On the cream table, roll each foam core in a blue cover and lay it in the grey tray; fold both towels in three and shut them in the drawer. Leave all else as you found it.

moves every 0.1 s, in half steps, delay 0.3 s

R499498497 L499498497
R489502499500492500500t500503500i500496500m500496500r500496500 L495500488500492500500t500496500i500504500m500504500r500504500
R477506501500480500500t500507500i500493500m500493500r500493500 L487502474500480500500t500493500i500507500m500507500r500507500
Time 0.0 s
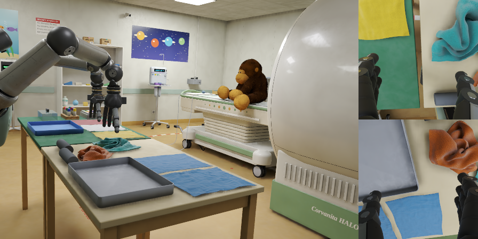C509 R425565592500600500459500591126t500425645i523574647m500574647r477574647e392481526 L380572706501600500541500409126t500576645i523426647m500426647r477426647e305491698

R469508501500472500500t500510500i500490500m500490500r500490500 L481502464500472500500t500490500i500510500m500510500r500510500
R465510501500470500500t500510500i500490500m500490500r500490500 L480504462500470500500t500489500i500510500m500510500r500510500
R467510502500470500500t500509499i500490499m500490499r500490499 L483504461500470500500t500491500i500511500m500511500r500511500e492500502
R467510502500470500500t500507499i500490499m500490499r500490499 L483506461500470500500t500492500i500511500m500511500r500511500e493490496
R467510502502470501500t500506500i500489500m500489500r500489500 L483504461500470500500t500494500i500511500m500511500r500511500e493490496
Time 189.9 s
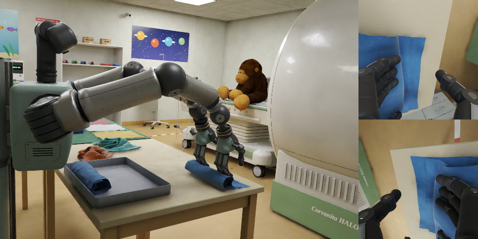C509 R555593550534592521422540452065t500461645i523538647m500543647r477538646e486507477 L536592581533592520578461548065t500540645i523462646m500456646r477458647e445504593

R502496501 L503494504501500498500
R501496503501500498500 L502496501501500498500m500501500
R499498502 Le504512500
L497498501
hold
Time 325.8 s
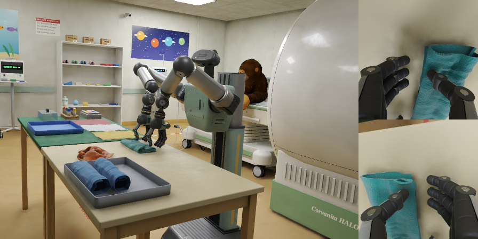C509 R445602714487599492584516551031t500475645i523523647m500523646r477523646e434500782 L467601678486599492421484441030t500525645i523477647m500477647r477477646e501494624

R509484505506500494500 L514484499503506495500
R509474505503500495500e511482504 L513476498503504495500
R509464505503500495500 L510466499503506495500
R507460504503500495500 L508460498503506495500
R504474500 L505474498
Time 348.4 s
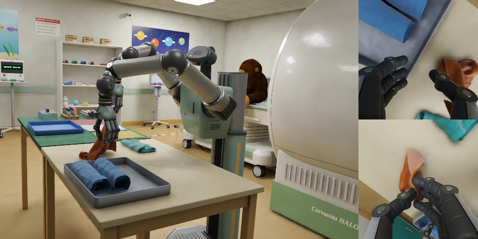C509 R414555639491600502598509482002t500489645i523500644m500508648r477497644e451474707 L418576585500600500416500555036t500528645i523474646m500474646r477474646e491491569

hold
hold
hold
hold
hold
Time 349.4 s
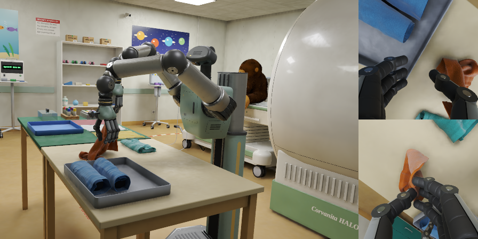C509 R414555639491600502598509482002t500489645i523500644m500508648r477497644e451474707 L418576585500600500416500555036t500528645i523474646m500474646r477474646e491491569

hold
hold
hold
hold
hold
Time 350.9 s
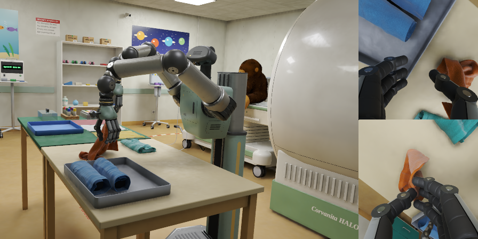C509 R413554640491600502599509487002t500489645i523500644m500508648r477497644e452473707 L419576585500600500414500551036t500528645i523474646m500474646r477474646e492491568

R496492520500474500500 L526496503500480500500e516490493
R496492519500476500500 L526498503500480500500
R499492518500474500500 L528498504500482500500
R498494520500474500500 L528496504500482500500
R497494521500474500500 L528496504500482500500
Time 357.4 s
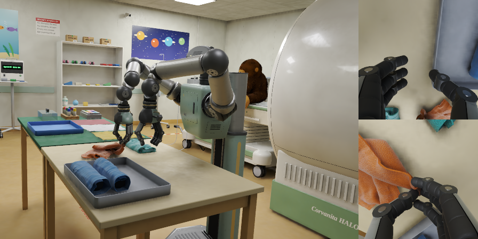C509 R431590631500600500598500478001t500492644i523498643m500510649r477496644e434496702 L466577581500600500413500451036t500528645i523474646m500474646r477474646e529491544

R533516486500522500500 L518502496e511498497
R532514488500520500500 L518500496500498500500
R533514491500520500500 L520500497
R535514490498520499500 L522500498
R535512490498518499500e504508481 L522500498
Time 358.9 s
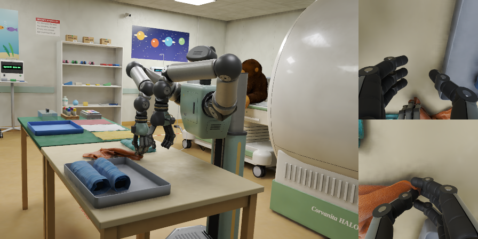C509 R452600622500600500576500435000t500492644i523497643m500510649r477496644e436502689 L478579578500600500415500448036t500528645i523474646m500474646r477474646e540495539

B499500501
R496500503 B498500501
R494498503 B496500502
R489498503 B495500502
R487498502500502500500 B494501503
R486498504 B493501503
R483500502 B492501503
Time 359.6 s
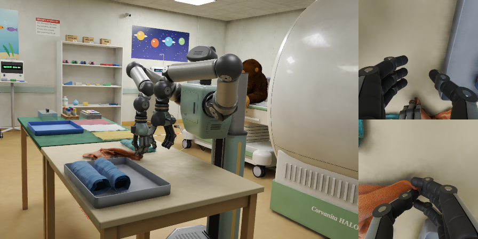C509 R452600622500600500576500435000t500492644i523497643m500510649r477496644e437502689 L479579578500600500415500447036t500528645i523474646m500474646r477474646e541495539

R480500503500502500500 B492500504
R480498503 B491500505
R477498503499502502500 B490501505
R476498502 B488501505
R474498502500502500500 B488501506
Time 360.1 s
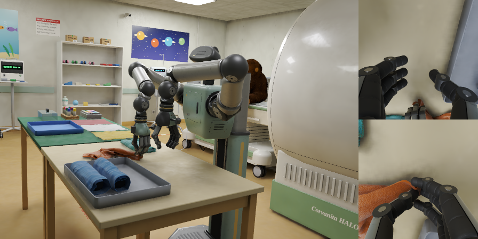C509 R452600622500600500576500435000t500492644i523497643m500510649r477496644e440502690 L484579578500600500416500446036t500528645i523474646m500474646r477474646e547495541

R473498503500504500500 B487501507
R469498503 B486501507
R469500503500502500500 B486501507
R466498504500504500500 B485501507
R464500503 B484501507
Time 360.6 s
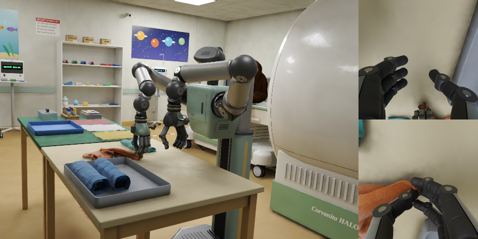C509 R452600622500600500576500435000t500492644i523497643m500510649r477496644e444503691 L492579579500600500417500444036t500528645i523474646m500474646r477474646e556495542

R466498504 B484501508
R466498504498504499500 B484501508
R464498503 B484501508
R462500502499504502500 B483501508
R462500502e503498495 B483501508
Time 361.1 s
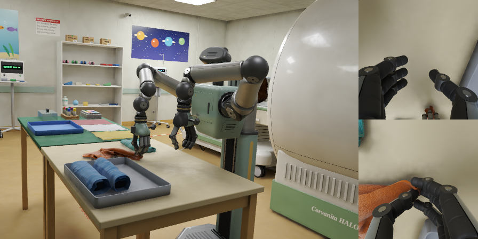C509 R452600622500600500576500436000t500492644i523497643m500510649r477496644e451504692 L503579580500600500418500442036t500528645i523474646m500474646r477474646e568495545

R464498503500502500500 B483501508
R461498504500504500500 B483502508
R463500505500504500500 B483502508
R464498503500504500500 B484501508
R462498502 B484501509
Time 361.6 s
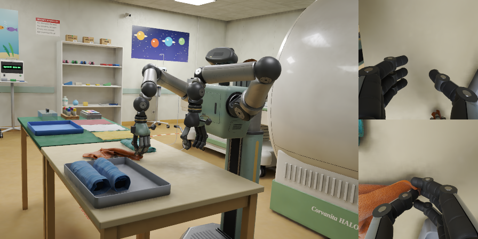C509 R452600622500600500576500435000t500492644i523497643m500510649r477496644e459504692 L515579581500600500420500440036t500528645i523474646m500474646r477474646e580495549

R464498503499502502500 B484501508
R466498504499504502500 B484501507
R467498502 B484501507
R469498503500504500500 B485501507
R469500503 B486501507
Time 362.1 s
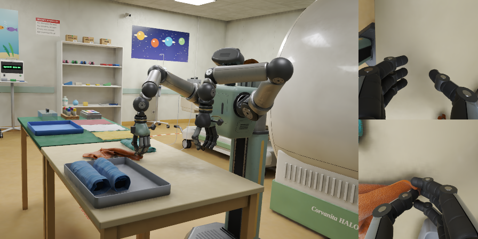C509 R452600621500600500576500435000t500492644i523497643m500510649r477496644e467505691 L526579583500600500422500437036t500528645i523474646m500474646r477474646e593495553

R470500504 B487501507
R473500503500502500500 B488501506
R476498502 B488501506
R476498502499502502500 B489501505
R480498503499502502500 B490500505
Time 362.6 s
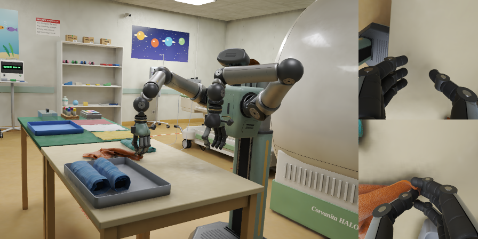C509 R452600621500600500576500435000t500492644i523497643m500510649r477496644e474507690 L537579585500600500424500435036t500528645i523474646m500474646r477474646e604495556

R480498503500502500500 B491500504
R480500503500502500500 B491501504
R485498503 B493501503
R489498503500502500500 B494500503
R490498501 B495500503
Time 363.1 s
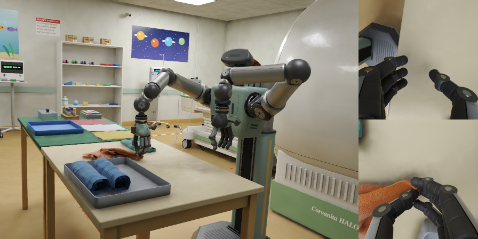C509 R452600621500600500576500435000t500492644i523497643m500510649r477496644e480509689 L544579587500600500425500434036t500528645i523474646m500474646r477474646e612495560

R492500502 B496500502
R496498503 B497500501
R498498503
R498498503
hold
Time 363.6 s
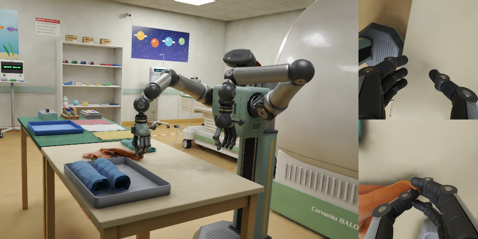C509 R452600621500600500576500435000t500492644i523497643m500510649r477496644e483510688 L548579588500600500426500433036t500528645i523474646m500474646r477474646e616495561

hold
hold
R494482506500496500500 L472494496506504506500t500501500i500499500m500499500r500499500
R487466511501492503500 L442490488513508510500t500504500i500496500m500496500r500496500
R484458512501490503500 L432488487516510511500
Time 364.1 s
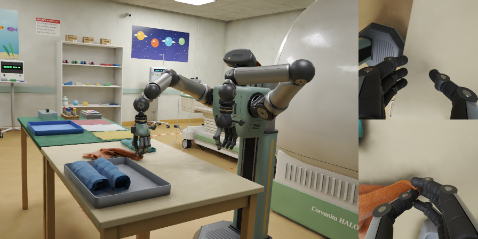C509 R452600621500600500576500435000t500492644i523497643m500510649r477496644e483510688 L548579588500600500426500433036t500528645i523474646m500474646r477474646e616495561

R484458512501490503500 L433490488516512513500
R487454511501492503500 L436488492516512513500m500498500
R490454510503492504500 L441488495516510513500e478502499
R491452509503490504500 L447488496514510512500
R492452510501490503500 L451488498514508512500
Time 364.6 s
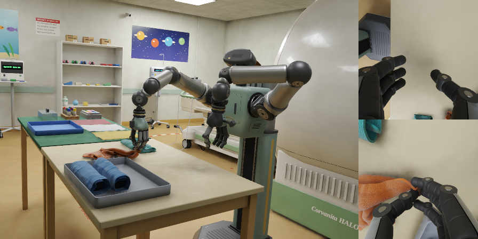C509 R449592623498600501581502441000t500492644i523497643m500510649r477496644e485505689 L534577585493599511421501439043t500531645i523470646m500470646r477470646e612497560

R495450509501490503500 L453490501516506513500
R498448508500490504500 L457490503517504514500
R499446506497490505500 L461490504517498514500
R500442509494492506500 L464488507518492517500
R500438509493492508500 L465488510519490515500
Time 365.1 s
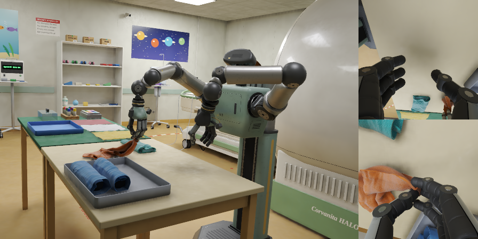C509 R446579625495600502585505448000t500492644i523498643m500510649r477496644e489498688 L519574584483595527416501446044t500532645i523470646m500469646r477470646e607499559

R501436507493490508500 L466488511519490515500
R502438505493490508500 L468490512519490515500
R502436505493490508500 L470492513519490515500
R502434505493490508500 L471492516519490515500
R502436505494490506500e523470513 L472490517519490515500
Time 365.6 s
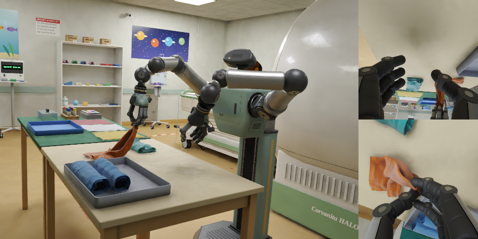C509 R445563626489599497589508456000t500492644i523498643m500510649r477496644e492489694 L509571586469586541419499441045t500532645i523470646m500469646r477470646e609505556

R502436505496492507500 L471492518519492515500
R503436504495492509500 L472494521518492517500
R504438505494492510500 L471494523517494519500
R506440506495492509500 L472494526517494519500
R508438507497494510500 L472494530517494519500
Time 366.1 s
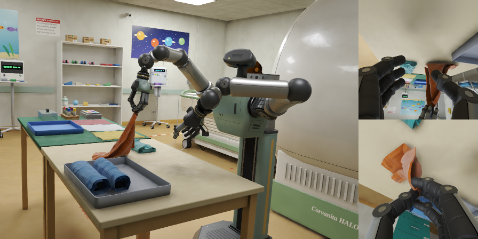C509 R445546626483598490592513463000t500492644i523498643m500510649r477496644e497480699 L500569590455572552424500434045t500532645i523470646m500469646r477470646e612514553

R508438507497494510500 L472496530520496518500
R510438506497492510500 L474496531520496518500e496524495
R510440506497494510500 L473498533517494519500
R512440507496494511500 L473496536517494519500
R512444507495494509500 L476496535518494517500
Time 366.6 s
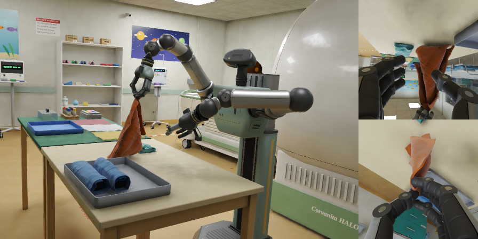C509 R447529627475596485593520469000t500492644i523498643m500510649r477496644e503473703 L492567597441554561428499431045t500532645i523470646m500469646r477470646e613523551

R509466505497496505500 L486498522510496510500
R504488505 L495498509504500505500
hold
hold
R501498503
